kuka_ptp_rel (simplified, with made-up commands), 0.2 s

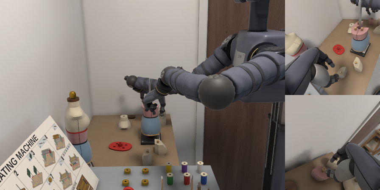R joints 44 13 19 50 -52 -109 116, 510 -544 118, -2 -26 -96, -82 -54 17, 10, tips 15 29 124, 15 65 126, 6 43 74, -10 40 66, -22 39 60. L joints 84 46 -92 121 65 -51 52, 459 41 262, -15 -21 -97, -82 57 0, 10, tips 14 -29 124, 15 -66 126, 6 -44 74, -10 -40 66, -21 -39 60. Torso joints 716. Base. Camera 488 1152 680, 3 -96 -29, -100 -2 -3

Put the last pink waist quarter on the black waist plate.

R: PTP_REL {A1 0.05, A2 0.38, A3 0.66, A4 -4.22, A5 0.64, A6 3.11, A7 2.84}
R: GRIP(10.3)
L: PTP_REL {A1 0.01, A2 0.00, A3 0.00, A4 0.07, A5 -0.07, A6 -0.03, A7 0.08}
L: GRIP(10.4)
